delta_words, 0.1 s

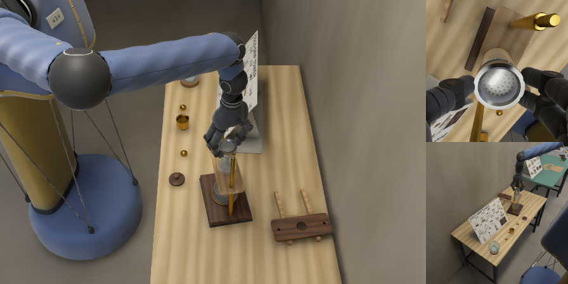R 54 1124 965, -2 100 0, -86 -2 -51, 50, tips 0 -36 176, 15 37 178, -15 36 178. Base. Camera 1421, 0 75 66, 100 -1 0

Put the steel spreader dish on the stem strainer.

R right 1 down 2 tipaway 0 close 15t500519495i500483496m500483496 B500500500
